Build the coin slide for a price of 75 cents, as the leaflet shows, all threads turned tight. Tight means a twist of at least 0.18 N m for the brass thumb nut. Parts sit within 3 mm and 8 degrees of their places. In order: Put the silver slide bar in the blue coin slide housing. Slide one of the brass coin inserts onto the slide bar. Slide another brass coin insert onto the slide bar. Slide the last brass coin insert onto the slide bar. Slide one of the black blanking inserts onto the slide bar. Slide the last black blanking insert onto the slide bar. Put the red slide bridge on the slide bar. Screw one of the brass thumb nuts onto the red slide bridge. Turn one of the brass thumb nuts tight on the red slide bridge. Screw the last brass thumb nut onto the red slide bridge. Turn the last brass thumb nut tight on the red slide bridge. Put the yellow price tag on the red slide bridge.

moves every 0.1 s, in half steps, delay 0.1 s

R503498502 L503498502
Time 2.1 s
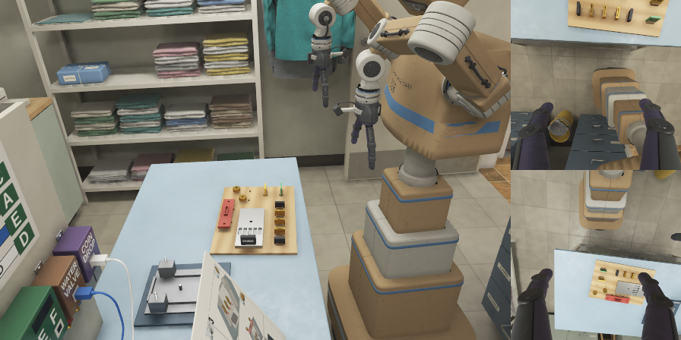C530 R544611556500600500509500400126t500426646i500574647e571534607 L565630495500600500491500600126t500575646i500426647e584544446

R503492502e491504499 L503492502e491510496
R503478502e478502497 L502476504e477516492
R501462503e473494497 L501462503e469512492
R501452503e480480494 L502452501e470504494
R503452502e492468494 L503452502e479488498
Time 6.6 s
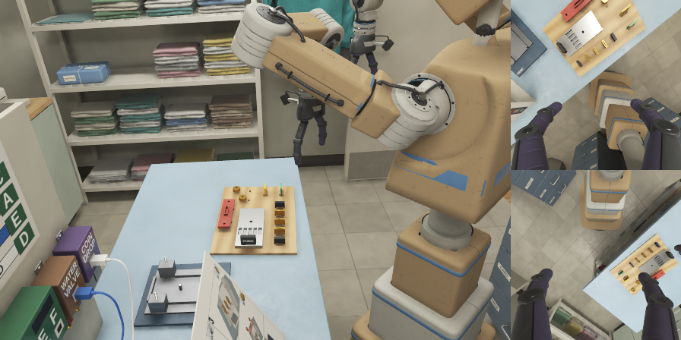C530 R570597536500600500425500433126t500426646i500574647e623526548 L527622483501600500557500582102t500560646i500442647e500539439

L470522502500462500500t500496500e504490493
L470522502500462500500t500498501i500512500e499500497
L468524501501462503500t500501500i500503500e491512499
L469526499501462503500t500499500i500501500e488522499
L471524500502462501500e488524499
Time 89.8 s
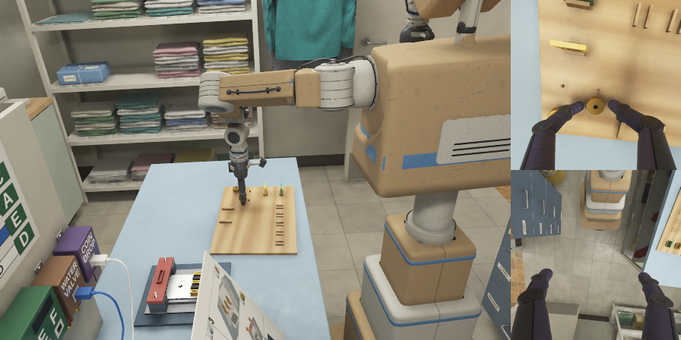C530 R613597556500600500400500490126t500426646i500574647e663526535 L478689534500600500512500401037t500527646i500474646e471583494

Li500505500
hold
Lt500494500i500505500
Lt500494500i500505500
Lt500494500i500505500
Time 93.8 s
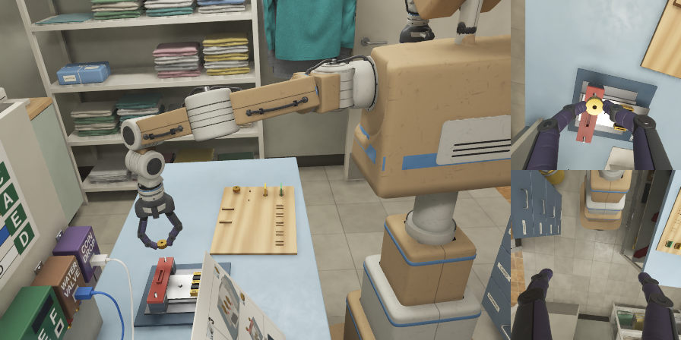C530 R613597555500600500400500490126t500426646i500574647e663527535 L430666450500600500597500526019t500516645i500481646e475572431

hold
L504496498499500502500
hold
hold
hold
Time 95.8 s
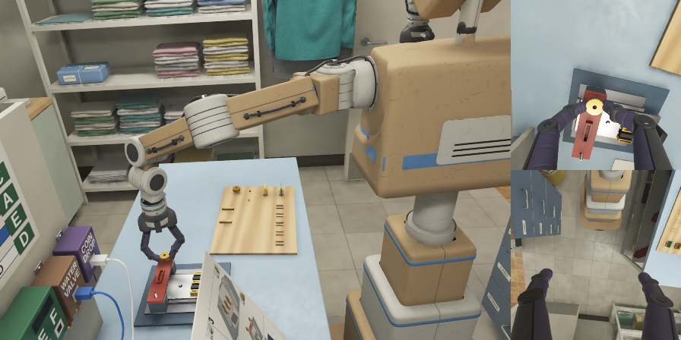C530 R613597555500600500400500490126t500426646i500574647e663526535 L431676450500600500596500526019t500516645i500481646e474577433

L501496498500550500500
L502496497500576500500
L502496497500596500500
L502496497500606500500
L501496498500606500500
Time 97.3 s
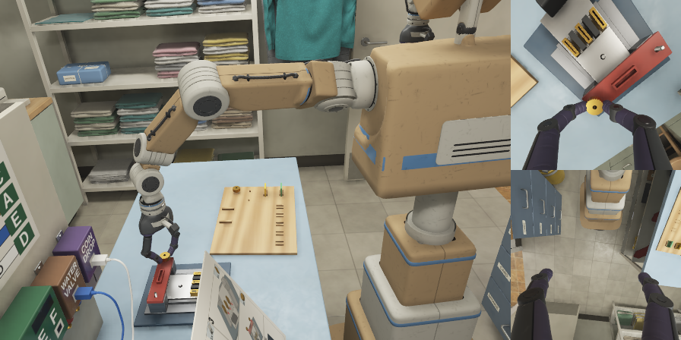C530 R613597556500600500400500490126t500426646i500574647e663527535 L430676450500600500435500424019t500516645i500481646e471564443

L503496499502608501500
L504496498500606500500
L503496499500606500500
L504496498499606502500
L504496498501606503500
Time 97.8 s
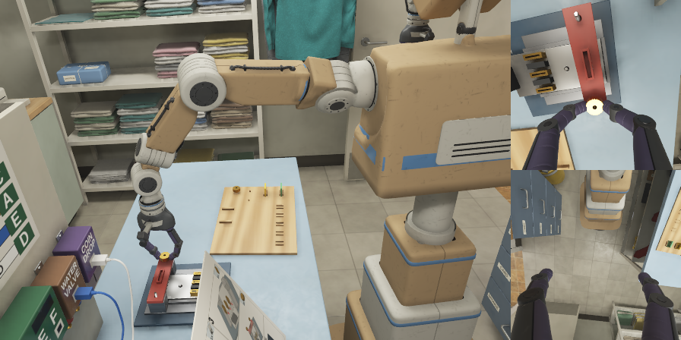C530 R613597556500600500400500490126t500426646i500574647e663527535 L430676450501600500403501523019t500516645i500481646e469562449

L504496498502608501500
L502496497500606500500e497502512
L502496497500606500500
L504496498500606500500
L504496498502608501500
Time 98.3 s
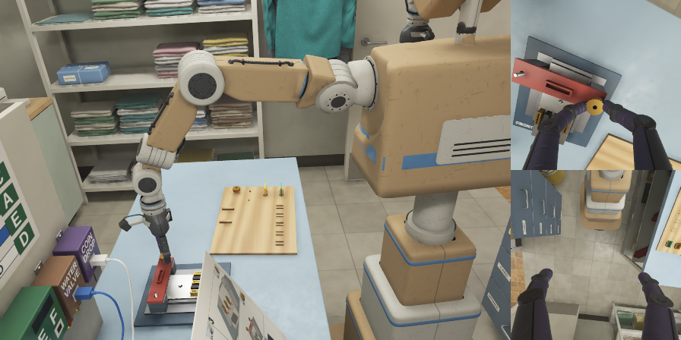C530 R613597556500600500400500490126t500426646i500574647e664526535 L430676450500600500458500591019t500516645i500481646e469560453

L502496497502608501500
L502496497500600500500
L502496497500564500500
hold
L501496498
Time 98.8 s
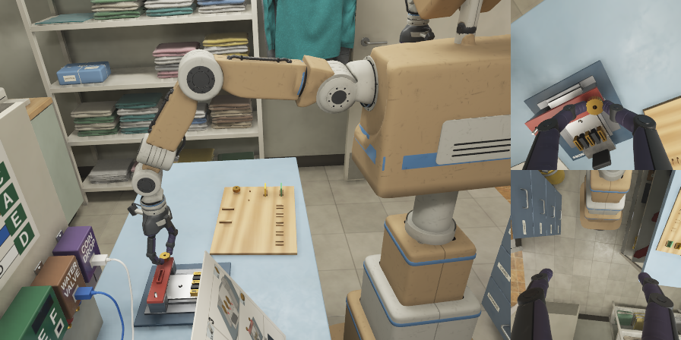C530 R613598556500600500400500490126t500426646i500574647e664526535 L431676450501600500544500590019t500516645i500481646e468560457

hold
Lt500481492i500531485
Lt500493498i500511497
L501496498502498501500t500501500i500499500
L501498498502494501500t500503500i500497500
L503498499500484500500t500504499i500495500
L503498499500464500500t500507499i500493500
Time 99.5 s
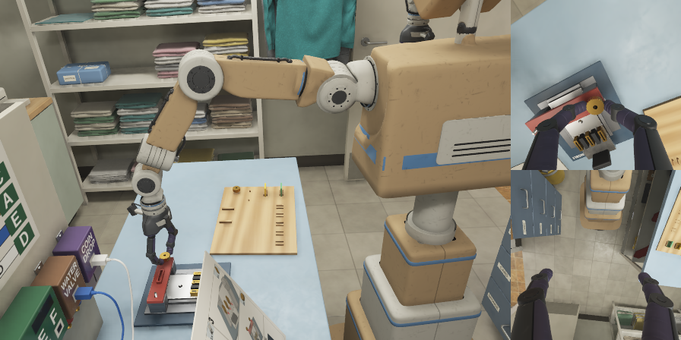C530 R613597556500600500400500490126t500426646i500574647e663526535 L431676450500600500541500591023t500519646i500480646e468560457

L503496499500444500500t500507500
L503496499500420500500t500504500i500498500
L504496498500400500500
L502496497500392500500e503506478
L501496498500390500500
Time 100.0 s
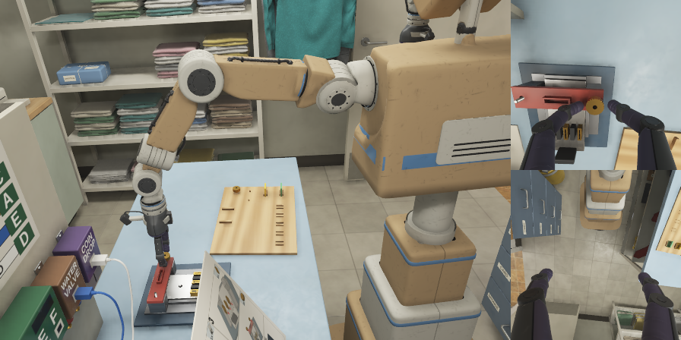C530 R613598556500600500400500490126t500426646i500574647e663526535 L431676450500600500481500598036t500526645i500474646e468560455

L503498499500390500500
L503498499500390500500
L504496498498390499500
L502496497498390499500
L501496498500388500500t500500501
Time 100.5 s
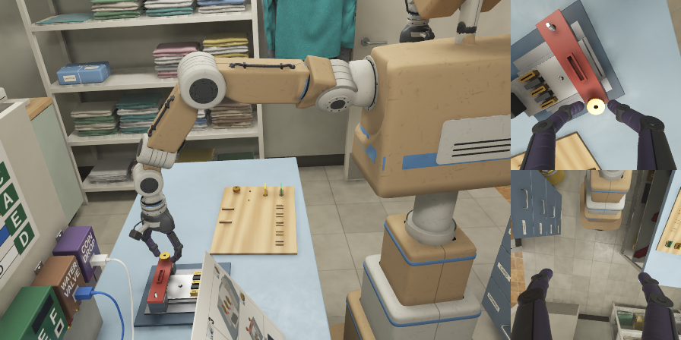C530 R613598556500600500400500490126t500426646i500574647e664526535 L431676450500600501410500544035t500526645i500474646e469561449

L503496499500392500500
L504496498500392500500e503516481
L503498499500390500500
L503498499500392500500
L501496498500388500500
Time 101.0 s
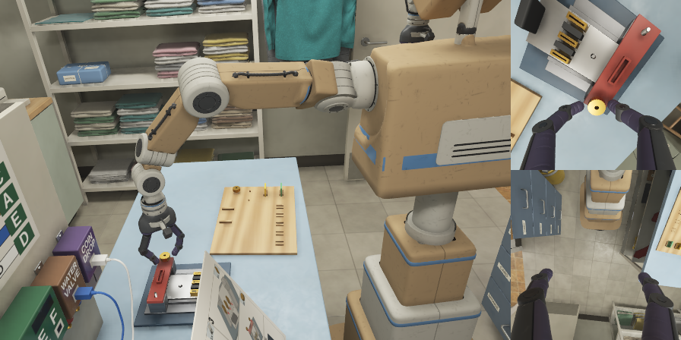C530 R613598555500600500400500490126t500426646i500574647e663527535 L431676450500600500423500437035t500526646i500474646e471563444

L501496498500388500500
L503496499500392500500
L503496499500392500500
L504496498501390498500
L504496498501390498500
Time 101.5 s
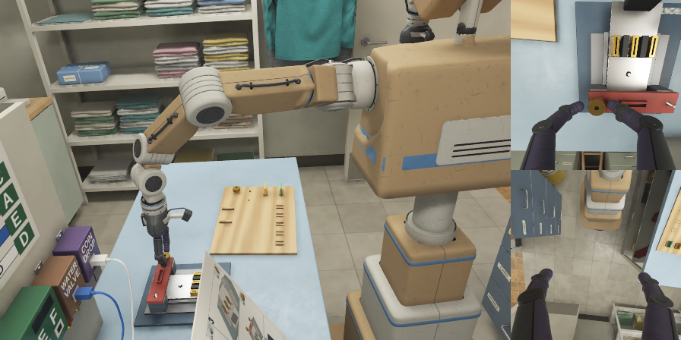C530 R613597556500600500400500490126t500426646i500574647e663527535 L430676450500600500516500401035t500526646i500474646e472567440

L501498498500392500500e503528488
L501498498500392500500
L503496499500392500500
L504496498500390500500
L503496499500390500500
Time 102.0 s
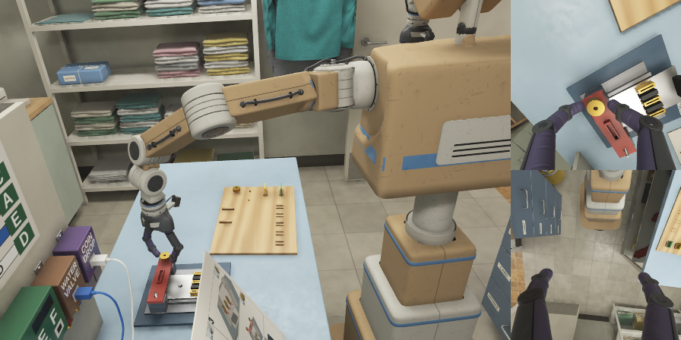C530 R613597555500600500400500490126t500426646i500574647e663527535 L430676450500600500593500463035t500526646i500474646e473573435

L503496499500390500500
L503496499500398500500
L504496498500434500500
hold
hold
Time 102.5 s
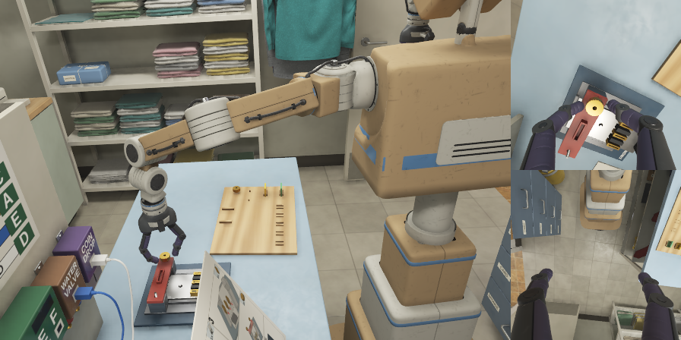C530 R613597555500600500400500490126t500426646i500574647e663527535 L431676450500600500587500550035t500526646i500474646e475578433

hold
L502496497t500494500i500504501
L501496496500502500500
L501496496500504500500t500494500i500505500
L502498497500506500500t500494500i500506500
L504498498500508500500t500499500i500506500
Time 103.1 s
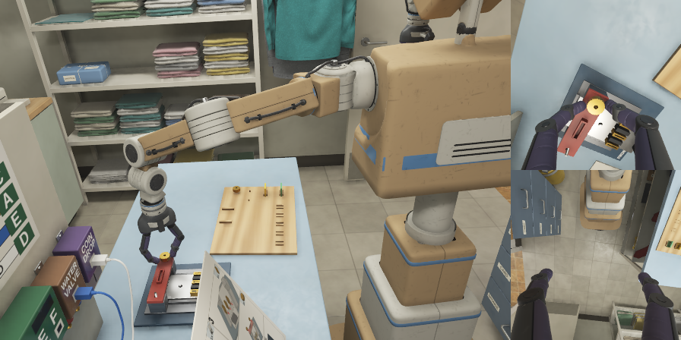C530 R613597556500600500400500490126t500426646i500574647e663527535 L430676450500600500587500550026t500521646i500478647e475578433

L504496498500514500500i500506500
L501496498500532500500t500493497i500508497
L503496499500552500500t500482493i500522490
L503496499500576500500t500472487i500534481
L503496499502596501500t500470485i500538477
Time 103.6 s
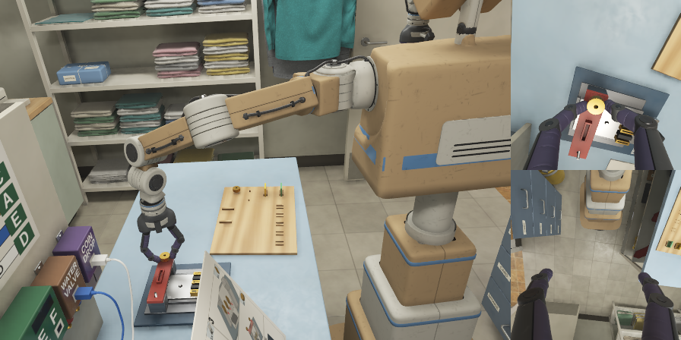C530 R613597555500600500400500490126t500426646i500574647e663527535 L430676450500600500596500527021t500519646i500482647e474576434

L503496499502606501500i500538477
L503496499500610500500
L503496502500610500500t500473486i500539477
L504496501500610500500
L506496502500608500500e495488511
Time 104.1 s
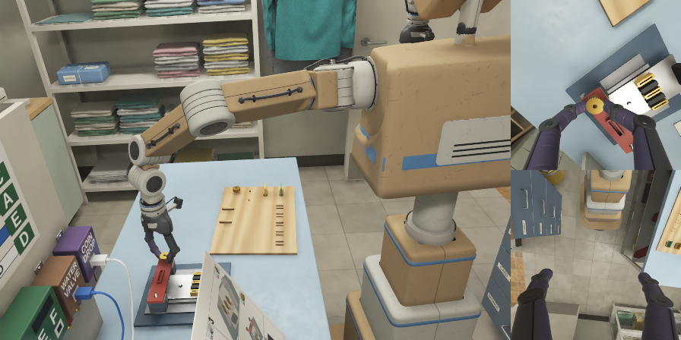C530 R613597555500600500400500490126t500426646i500574647e663527535 L430676449500600500577500436018t500517646i500482646e473570437

L506496502500608500500
L507496500501610498500
L508494498501608498500
L508496498500606500500
L508496498500610500500
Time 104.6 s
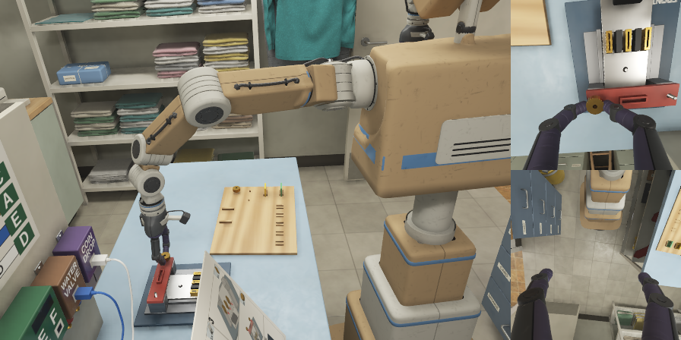C530 R613598556500600500400500490126t500426646i500574647e664526535 L430676450500600500486500401018t500517646i500482646e471566441

L509494497498608499500
L508496496498606499500
L509496494500608500500
L507494493500608500500
L507496493500608500500
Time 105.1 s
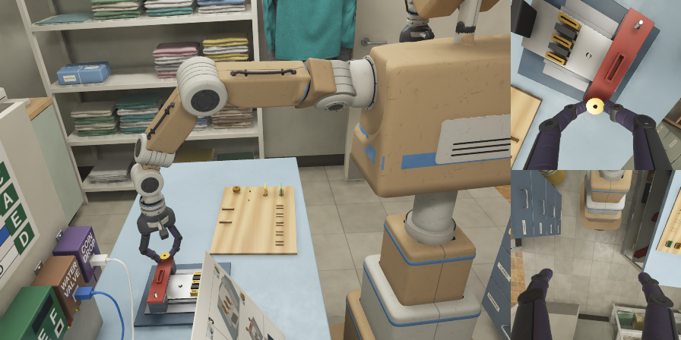C530 R613598556500600500400500490126t500426646i500574647e664526535 L430676451500600501408500461018t500517646i500482646e470562446

L506496492499606502500
L506496492499606502500
L504496491497606501500e496502517
L504496491497608501500e496502517
L501494491500610500500e496502517
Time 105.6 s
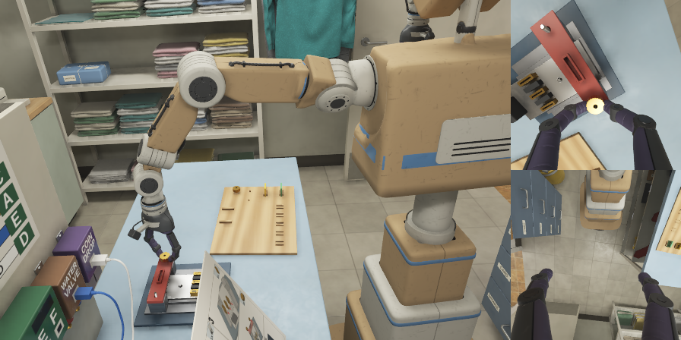C530 R613597556500600500400500490126t500426646i500574647e664526535 L431676451500600501418500557018t500517646i500482646e469561451

L501496491500608500500e495504518
L500496493499610502500e496502517
L500494493499608502500
L499494494501608503500
L499496494501608503500
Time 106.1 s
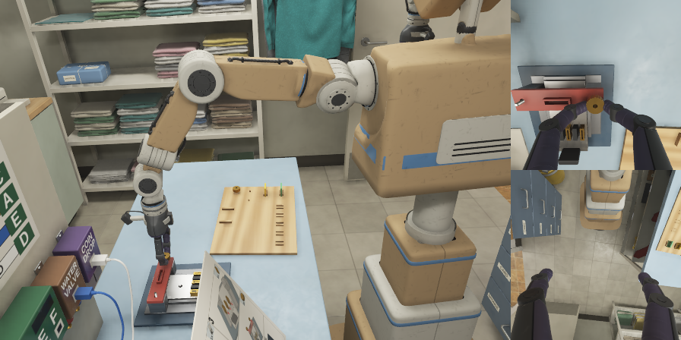C530 R613597555500600500400500490126t500426646i500574647e664526535 L431676450501600500507500600018t500517646i500483646e468560455

L498496496499608502500
L497494498500608500500
L498494499502600501500
L498496499502562501500
hold
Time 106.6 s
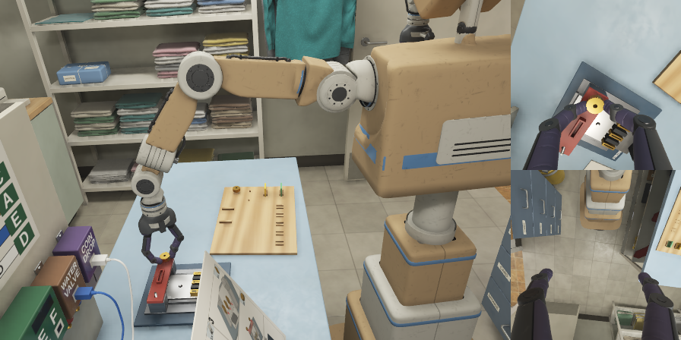C530 R613597555500600500401500490126t500426646i500574647e663526535 L431676449501600500588499548018t500517646i500482646e467561459

hold
hold
Lt500486494i500521491
L500494500501496503500t500499500i500501500
L500494500499492502500t500502500i500498500
L500496500500484500500t500504500i500496500
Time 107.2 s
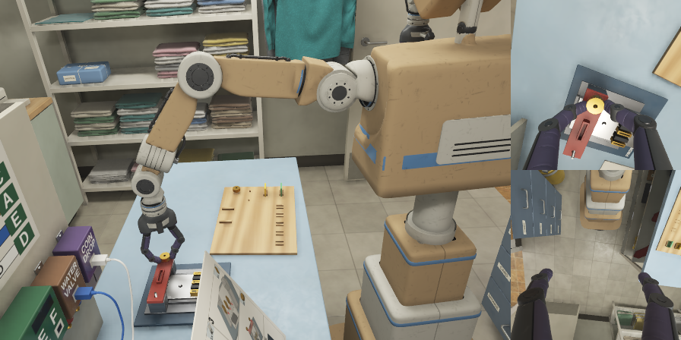C530 R613598556500600500400500490126t500426646i500574647e663526535 L431676450500600500591500541021t500519646i500481647e467561460

L501496498500464500500t500507499i500493499
L503496499500442500500t500507500i500493500
L503496499500420500500t500505500i500496500
L504498498500400500500t500501500
L502498497500394500500
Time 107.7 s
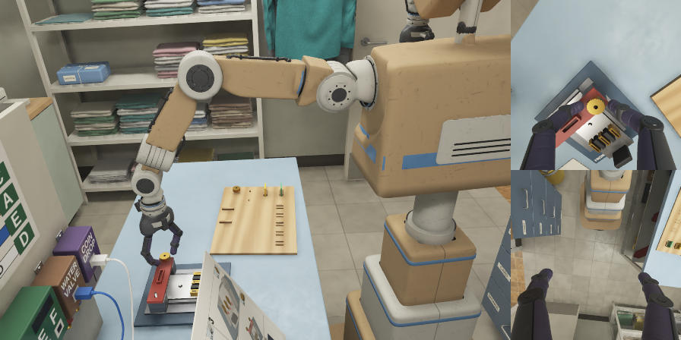C530 R613598556500600500400500490126t500426646i500574647e663526535 L431676450500600500559500581036t500527646i500474646e468560459

L501496498500394500500e504502479
L501496498499390502500
L504496498500392500500
L504496498500392500500
L503496499500394500500
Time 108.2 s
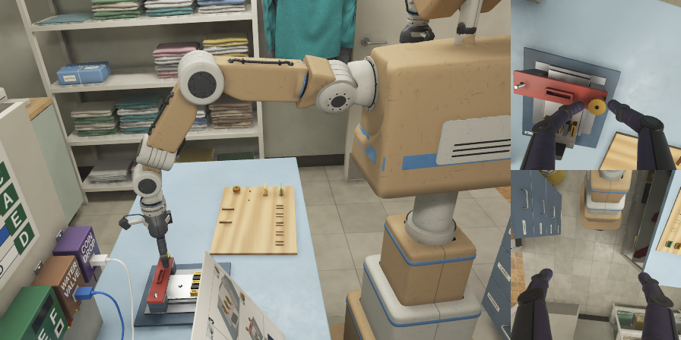C530 R613597555500600500400500490126t500426646i500574647e663527535 L431676450500600501462500592036t500526646i500474646e468560453

L501496498500394500500
L501498498500390500500
L503498499500392500500
L504496498500394500500
L503496499500394500500
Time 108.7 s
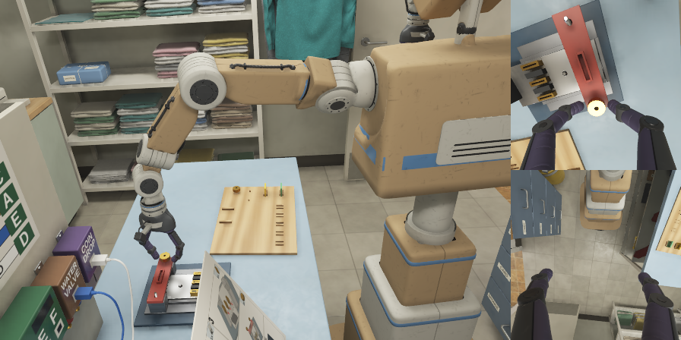C530 R613598556500600500400500490126t500426646i500574647e663527535 L431676450500600501403500526036t500526646i500474646e469561449

L501496498498394499500e503516481
L501496498498392499500
L503498499500394500500
L503498499500392500500
L504496498500390500500
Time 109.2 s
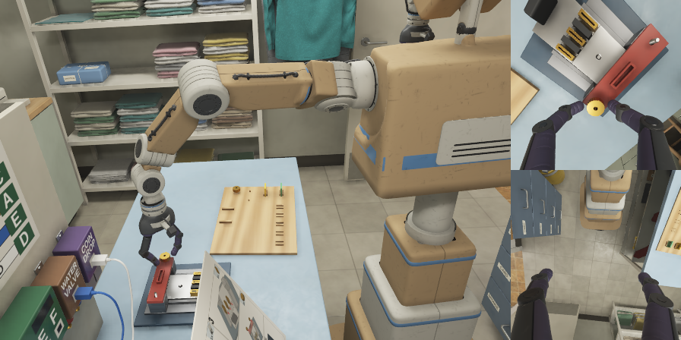C530 R613597555500600500400500490126t500426646i500574647e663527535 L431676450500600500433500426036t500526646i500474646e471564444

L502496497500390500500
L501496498500392500500
L503496499500394500500
L503496499500390500500
L503496499500390500500
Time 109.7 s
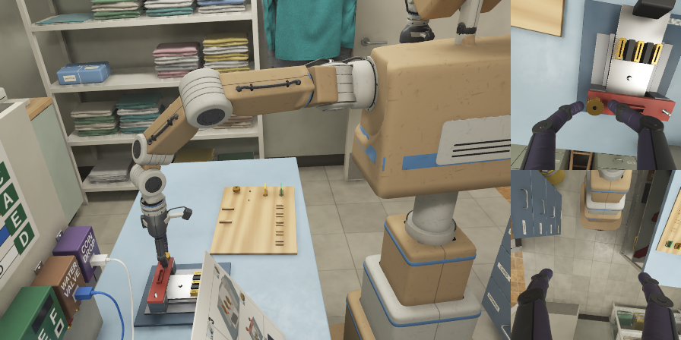C530 R613597556500600500400500490126t500426646i500574647e663527535 L431676450500600500528500404035t500526646i500474646e472567439

L501496498500392500500
L504498498500394500500
L504498498500394500500e505530489
L503496499500392500500
L503496499500392500500
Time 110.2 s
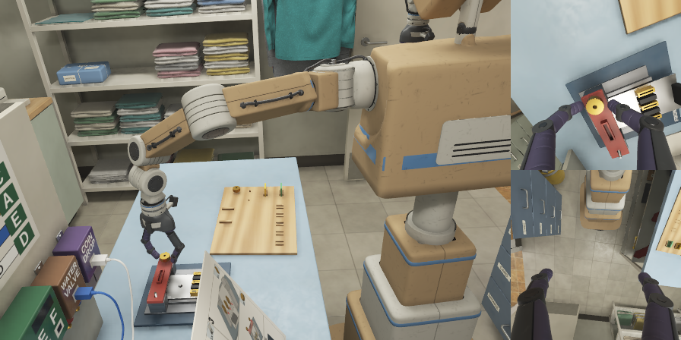C530 R613597556500600500400500490126t500426646i500574647e663527535 L431676450500600500597500474035t500526646i500474646e473573435

L503496499500394500500
L503496499500398500500
L501496498500436500500
hold
hold
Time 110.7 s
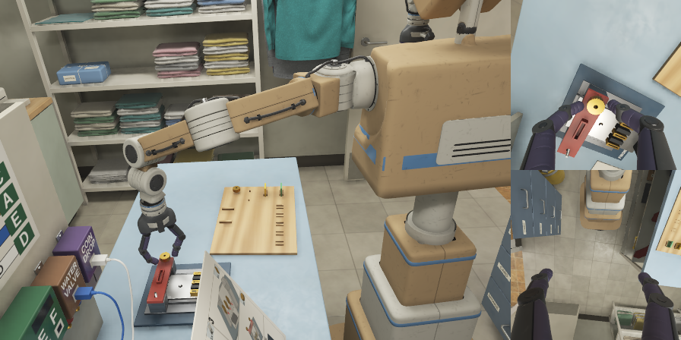C530 R613598555500600500400500490126t500426646i500574647e663527535 L430676450500600500587500550035t500526646i500474646e474578433

L504496498500500500500
hold
Lt500495500i500505500
hold
L503496499502502501500
L503496499502504501500t500495500i500505500
L503496499500506500500i500505500
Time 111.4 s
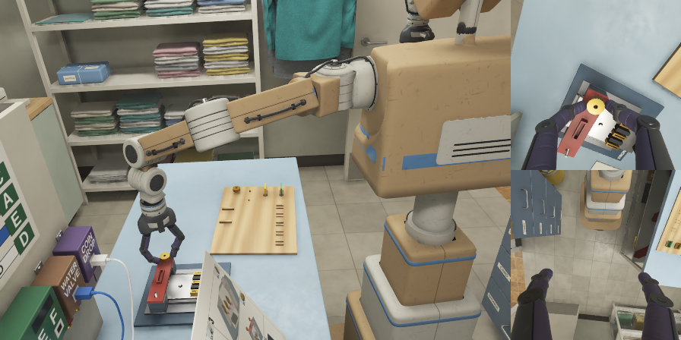C530 R613598556500600500400500490126t500426646i500574647e663527535 L431676450500600501587500549026t500521646i500479646e475578433

L503498499500510500500t500495500
L504498498499514502500t500496499i500507498
L504496498500530500500t500485494i500522491
L503496499500550500500t500476488i500535481
L503498499500576500500t500473486i500538478
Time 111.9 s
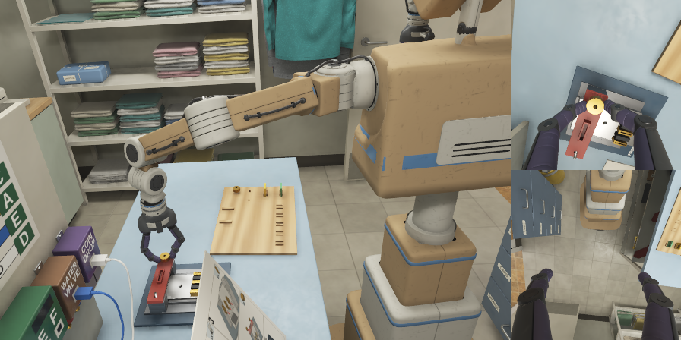C530 R613598555500600500400500490126t500426646i500574647e663527535 L431676450500600500595500532020t500518646i500482646e474577433

L503496499500598500500t500473486i500539478
L503496499502604501500i500538478
L503496499502606501500t500474487
L503496499500610500500
L503496499500608500500
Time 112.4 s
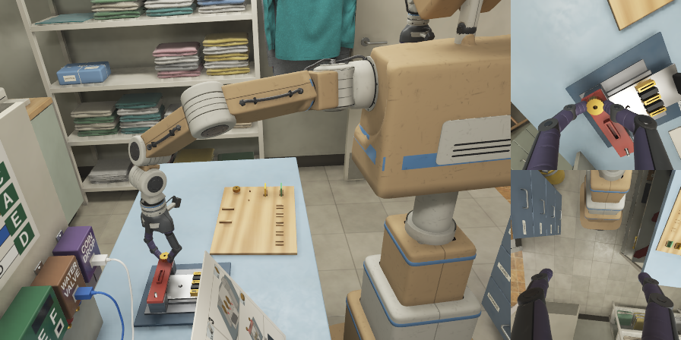C530 R613597555500600500400500490126t500426646i500574647e663527535 L430676450500600500582500443019t500517645i500482646e473572436

L506496499500606500500
L506496499500610500500
L506496499500606500500
L506496499500608500500e494492516
L506496499500610500500
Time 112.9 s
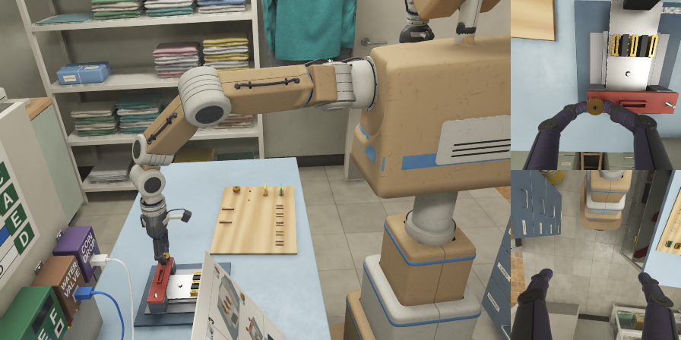C530 R613598556500600500400500490126t500426646i500574647e664527535 L430676450500600500496500400019t500517645i500482646e471566440

L506496499500610500500
L507496497500606500500
L507496497500606500500
L507496497500606500500
L507496497500608500500
